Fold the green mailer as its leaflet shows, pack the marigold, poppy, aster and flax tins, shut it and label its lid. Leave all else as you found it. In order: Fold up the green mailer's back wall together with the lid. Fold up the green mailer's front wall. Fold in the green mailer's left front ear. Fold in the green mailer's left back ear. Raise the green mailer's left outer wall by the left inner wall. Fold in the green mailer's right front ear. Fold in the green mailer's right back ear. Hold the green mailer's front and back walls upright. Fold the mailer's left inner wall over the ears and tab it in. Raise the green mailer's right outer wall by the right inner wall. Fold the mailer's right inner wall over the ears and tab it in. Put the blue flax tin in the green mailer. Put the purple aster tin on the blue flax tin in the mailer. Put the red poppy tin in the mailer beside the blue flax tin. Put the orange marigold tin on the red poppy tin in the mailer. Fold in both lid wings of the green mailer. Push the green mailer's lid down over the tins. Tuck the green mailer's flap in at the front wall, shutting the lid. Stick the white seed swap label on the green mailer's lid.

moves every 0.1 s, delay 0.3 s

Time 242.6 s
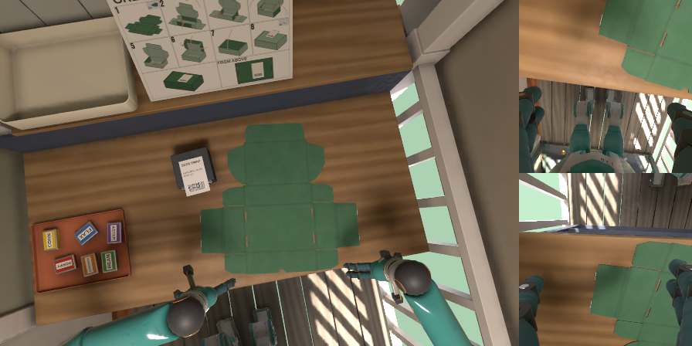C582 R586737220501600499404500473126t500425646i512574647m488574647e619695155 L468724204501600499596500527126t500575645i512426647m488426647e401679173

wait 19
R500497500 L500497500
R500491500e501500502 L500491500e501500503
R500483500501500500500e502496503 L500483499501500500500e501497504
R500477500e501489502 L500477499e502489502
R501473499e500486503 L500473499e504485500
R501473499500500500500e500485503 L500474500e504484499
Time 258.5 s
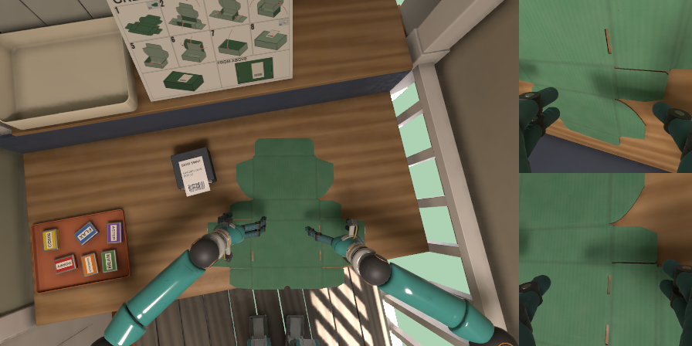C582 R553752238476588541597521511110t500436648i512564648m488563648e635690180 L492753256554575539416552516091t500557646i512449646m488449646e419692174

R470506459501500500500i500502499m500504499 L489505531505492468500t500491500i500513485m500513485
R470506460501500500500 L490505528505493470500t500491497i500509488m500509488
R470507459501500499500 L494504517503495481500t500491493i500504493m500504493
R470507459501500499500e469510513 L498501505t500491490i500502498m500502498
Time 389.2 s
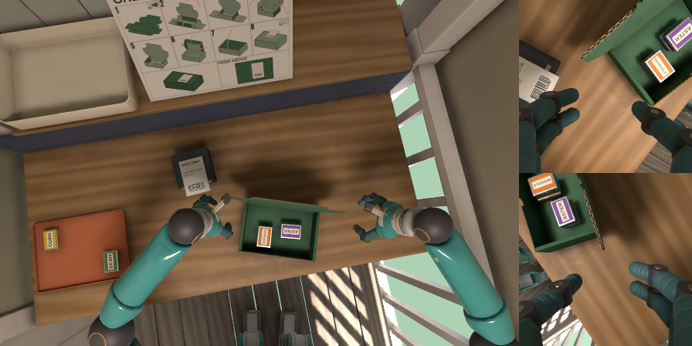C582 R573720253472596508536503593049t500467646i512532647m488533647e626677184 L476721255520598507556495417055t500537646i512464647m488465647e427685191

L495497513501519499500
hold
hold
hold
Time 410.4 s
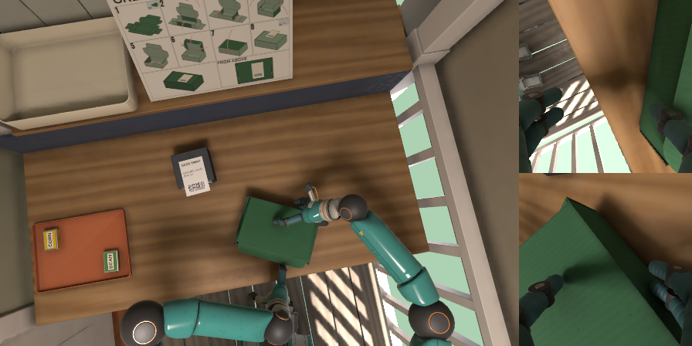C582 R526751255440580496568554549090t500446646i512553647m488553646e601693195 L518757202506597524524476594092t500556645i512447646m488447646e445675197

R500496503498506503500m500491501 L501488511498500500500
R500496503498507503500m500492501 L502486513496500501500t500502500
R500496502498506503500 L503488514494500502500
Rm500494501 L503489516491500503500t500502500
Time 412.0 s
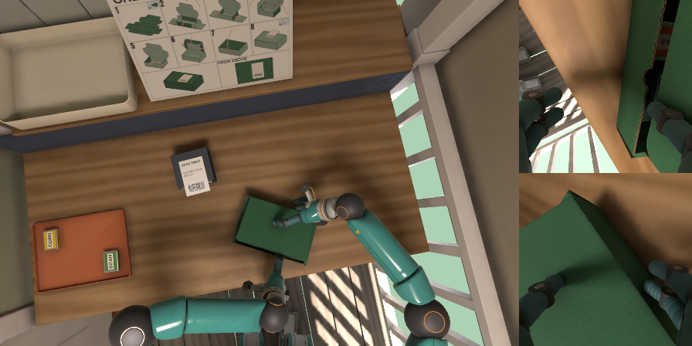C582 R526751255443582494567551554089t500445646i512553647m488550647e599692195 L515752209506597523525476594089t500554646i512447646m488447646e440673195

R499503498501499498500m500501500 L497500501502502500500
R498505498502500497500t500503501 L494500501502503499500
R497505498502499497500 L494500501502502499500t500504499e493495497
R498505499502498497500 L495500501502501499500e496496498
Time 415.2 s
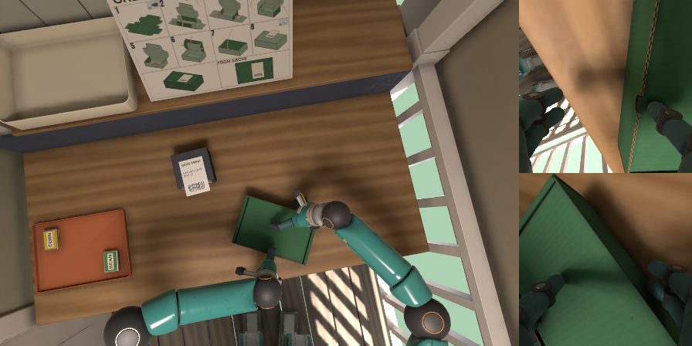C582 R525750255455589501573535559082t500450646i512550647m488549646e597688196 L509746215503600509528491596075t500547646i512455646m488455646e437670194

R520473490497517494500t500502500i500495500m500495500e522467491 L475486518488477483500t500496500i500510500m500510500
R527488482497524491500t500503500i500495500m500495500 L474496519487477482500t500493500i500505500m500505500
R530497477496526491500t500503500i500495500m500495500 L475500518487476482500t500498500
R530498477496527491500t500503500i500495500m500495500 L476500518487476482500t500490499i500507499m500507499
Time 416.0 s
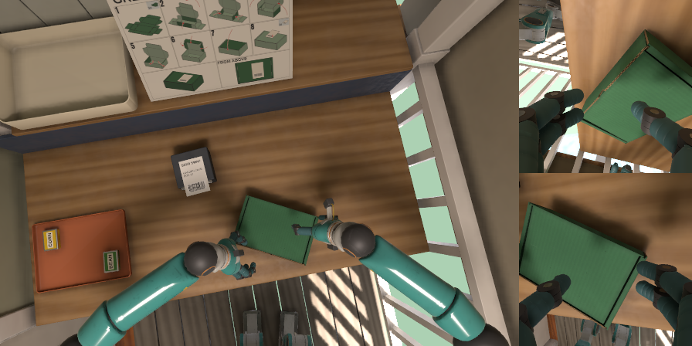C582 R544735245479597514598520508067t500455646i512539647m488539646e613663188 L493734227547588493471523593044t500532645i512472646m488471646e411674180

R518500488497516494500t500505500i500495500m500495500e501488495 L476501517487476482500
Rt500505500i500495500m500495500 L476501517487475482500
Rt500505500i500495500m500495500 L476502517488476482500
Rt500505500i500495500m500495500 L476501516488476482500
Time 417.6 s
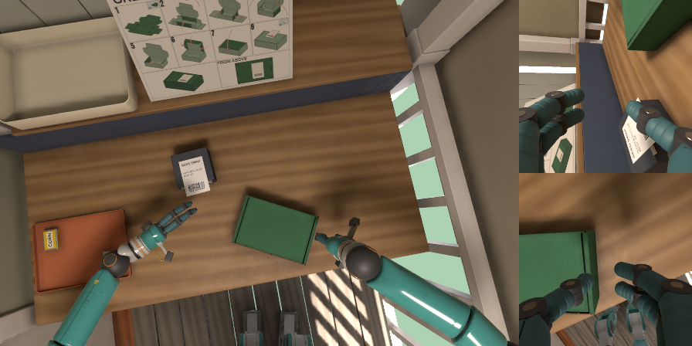C582 R556735237496599515596508472018t500481646i512516647m488516647e616657184 L451735258572521566492597478044t500531645i512470646m488470646e390694153

Rt500506500i500494500m500495500 L497536502
Rt500506500i500494500m500495500 L499511501
Rt500506500i500495500m500495500
Rt500502499i500498499m500499499
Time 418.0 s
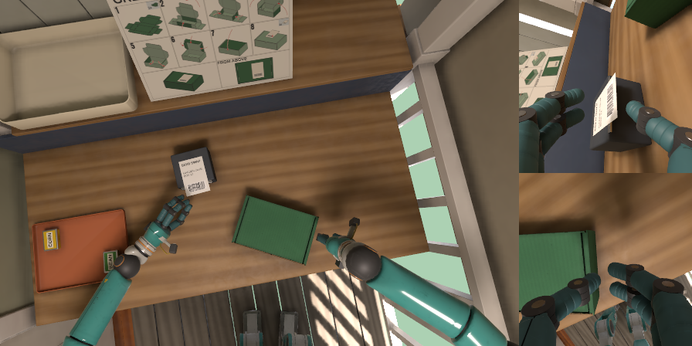C582 R556735237496599515596508472004t500488646i512509647m488510647e616657184 L447750262563518575509595470044t500531645i512470646m488470646e392708152

Rt500507497i500494497m500494498
Rt500514492i500488494m500489495
Rt500521488i500483491m500484492 L503500504t500495500i500505500m500505500
Rt500514492i500488494m500489495 L507502510
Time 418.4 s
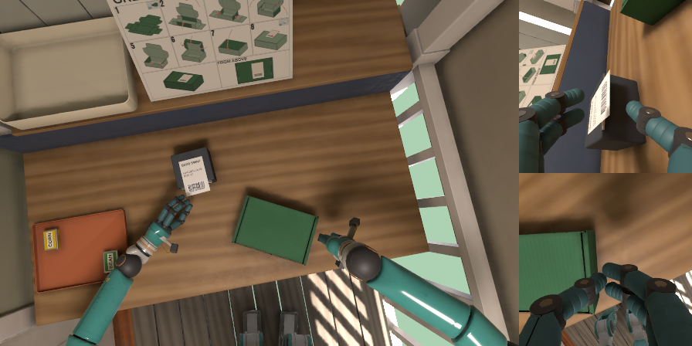C582 R556735237496599515596508472000t500494645i512504646m488506646e616657184 L447750262563518576508595470044t500531645i512470646m488470646e392708152

Rt500506497i500494497m500495498 L510503514
Rt500499500i500499500m500501500 L511503515t500495500i500504500m500504500
Rt500498501i500501501m500502501 L510503515i500504500m500504500
L510503515t500496500i500504500m500504500
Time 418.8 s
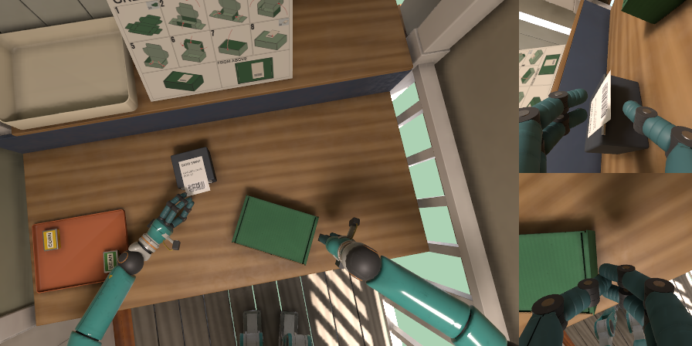C582 R556735237496599515596508472000t500497643i512502645m488503645e616657184 L450751266563518575508595471034t500526645i512475646m488475646e394710156

L508502512t500496500i500504500m500504500
Lt500496500i500504500m500504500
Lt500496500i500504500m500504500
Rm500499500 Lt500496500i500504500m500504500
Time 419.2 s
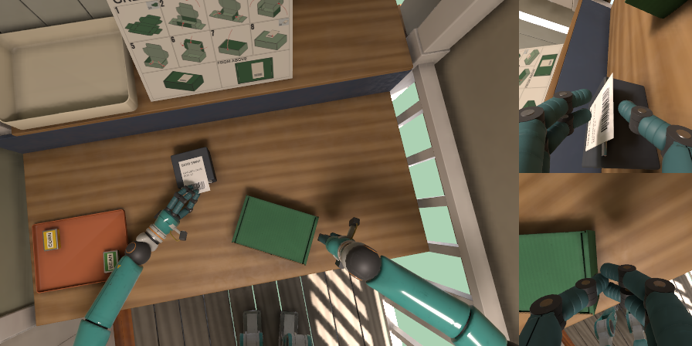C582 R556735237496599515596508472000t500495644i512503646m488504646e616657184 L454752272563518575508595470024t500521645i512479646m488479646e398711162

L500500500t500496500i500504500m500504500
Lt500496500i500504500m500504500
Lt500496500i500504500m500504500
Lt500496500i500504500m500504500
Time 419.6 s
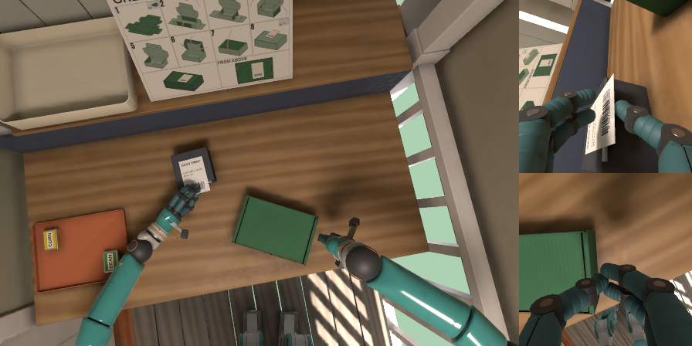C582 R556735237496599515596508472000t500495644i512503646m488504646e616657184 L454752272563518576508595470015t500516645i512484646m488484646e398712162

Lt500496500i500504500m500504500
Rt500501500i500499500 Lt500496500i500504500m500504500
L501496495t500496500i500504500m500505500
Rt500502500 L503488488t500496500i500504500m500505500
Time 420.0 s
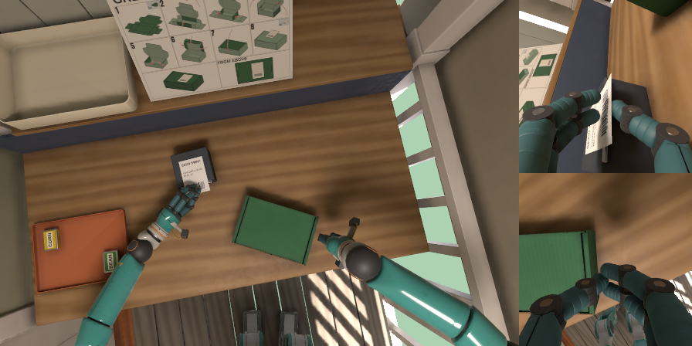C582 R556735237496599515596508472000t500495644i512503646m488504646e616657184 L454752272563518576508595470006t500511645i512488646m488488646e398712162

Ri500498499 L505480481t500496500i500505500m500505500
L507475475t500499500i500502500m500502500
L510470472t500496499i500503499m500503499
Ri500499499 L515464472500502500500t500492496i500506497m500506497
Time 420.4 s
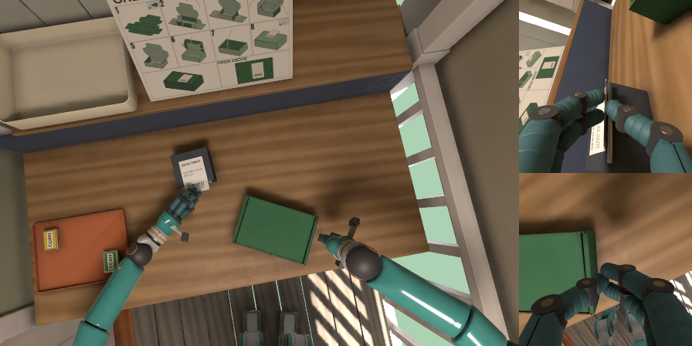C582 R556735237496599515596508472000t500495645i512503646m488504646e616657184 L455746266563518576508595470000t500506645i512493647m488494647e395709158

L525468473500506499500t500490495i500508496m500508496
L538482475500510498500i500507497m500507497
L547495478500513497500
L550499479500515497500
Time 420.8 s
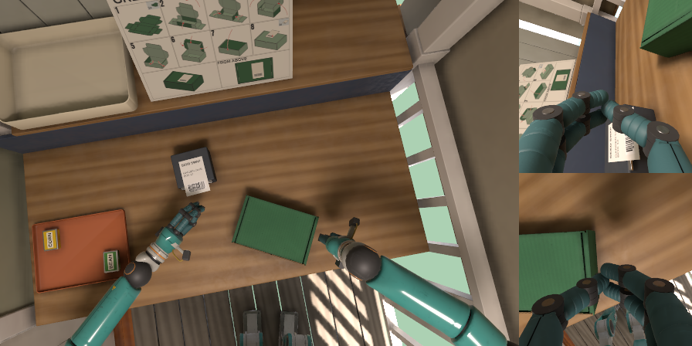C582 R556735237496599515596508472000t500495645i512503646m488504646e616657184 L462734255566518573507595470000t500503644i512496645m488496646e389701150

L551501479500515498500t500498500i500501500m500502500
L551501479500514498500t500500501i500500501m500501500
L551501479500514498500t500499500m500501500
L550501480500514498500t500498499
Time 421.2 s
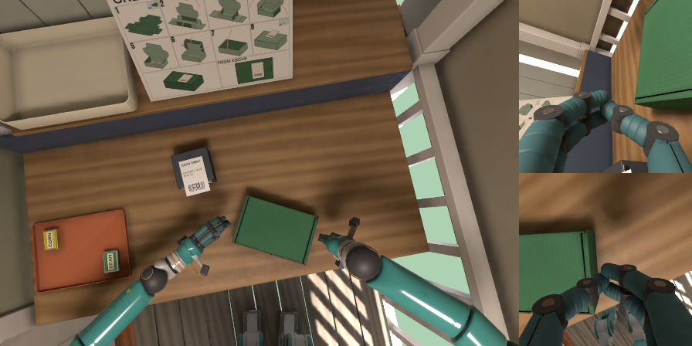C582 R556735237496599515596508472000t500495645i512504646m488504646e616657184 L484732245580515558505595469000t500504644i512496645m488496646e392701156

L550502480500514498500i500502499
L551502479499515497500
L539501484500511498500
L518500493500505499500m500502499
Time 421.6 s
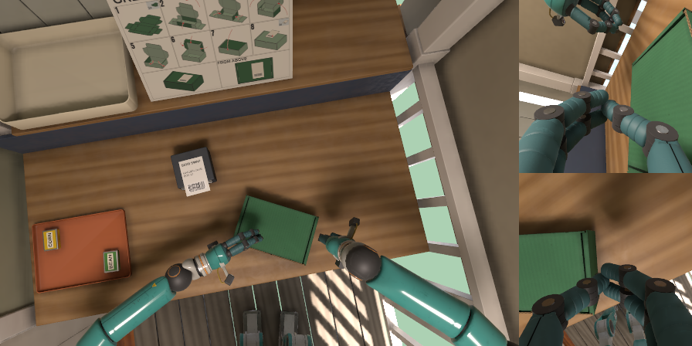C582 R556735237496599515596508472000t500495645i512504646m488504646e616657184 L507733236591512540501595468000t500504645i512495647m488495646e399704166

hold
hold
hold
hold
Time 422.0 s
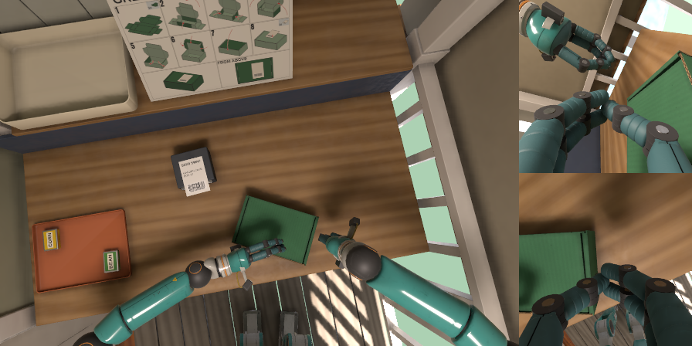C582 R556735237496599515596508472000t500495645i512504646m488504646e616657184 L518733232595510531500595468000t500504645i512495646m488495646e404705172

hold
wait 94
L478501509500495501500
L456502519500490502500t500503500i500497500m500497500
L447503522500488502500t500514501i500487501m500487501
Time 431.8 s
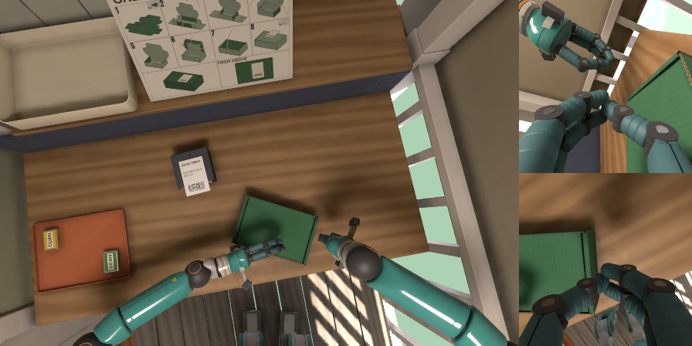C582 R556735237496599515596508472000t500495645i512504646m488504646e616657184 L517733232595510531500595468000t500504645i512495646m488495646e404705172

L447503522500488502500t500521501i500485500m500485500
L448502522500488502500t500519500i500482500m500482500
L449502522500488502500
L448503523500488502500
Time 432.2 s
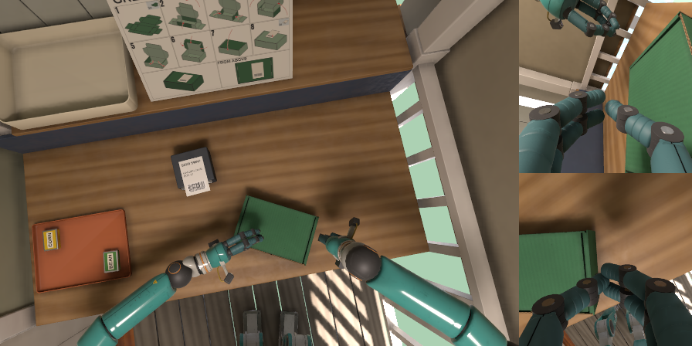C582 R556735237496599515596508472000t500495645i512504646m488504646e616657184 L496734241588513546502595468013t500516646i512486647m488486647e396702162

L448502523501488502500
L449502522500488502500
L449503522500488502500
L449506522500488502500
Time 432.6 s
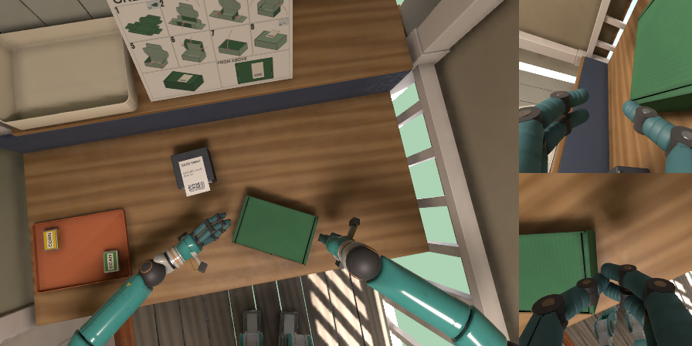C582 R556735237496599515596508472000t500495645i512504646m488504646e616657184 L473735251578516561505595469036t500527645i512474646m488474646e391699155

L453513521500489502500
L468529515500493501500
L484542507500496500500
L494531502
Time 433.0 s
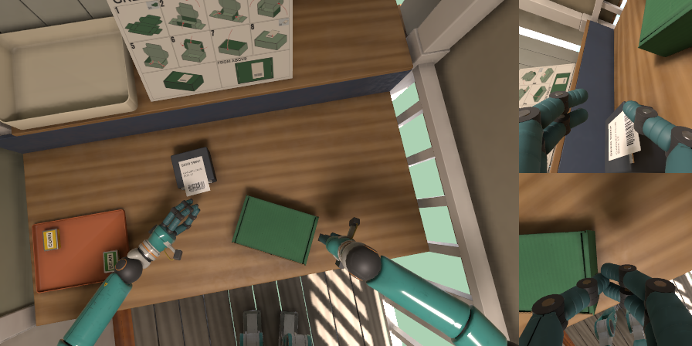C582 R556735237496599515596508472000t500495645i512504646m488504646e616657184 L450738260566518573507595470036t500527645i512474646m488474646e390699152

L499511501
hold
hold
hold
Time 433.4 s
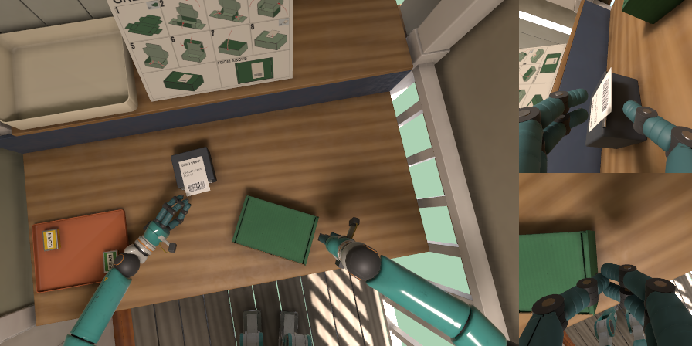C582 R556735237496599515596508472000t500495645i512504646m488504646e616657184 L446750262563518575509595470036t500527645i512474646m488474646e392707153

hold
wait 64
L505502506t500497500i500504500m500504500
L510503512t500496500i500505500m500505500
L512503515t500496500
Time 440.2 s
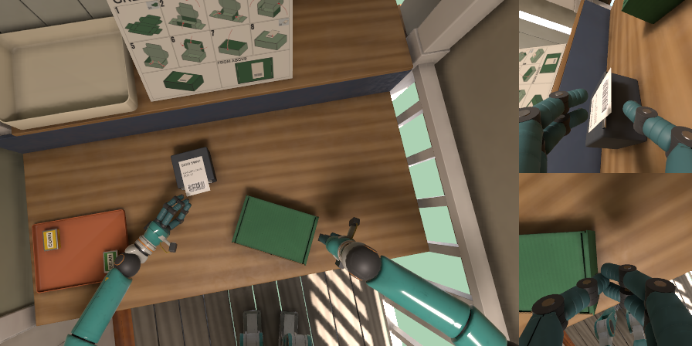C582 R556735237496599515596508472000t500495645i512504646m488504646e616657184 L446750262563518576509595470036t500527645i512474646m488474646e392707153

L512503515t500496500i500505500m500505500
L511504515t500496500i500505500m500505500
L511503514t500496500i500505500
L507502508t500496500i500505500m500505500
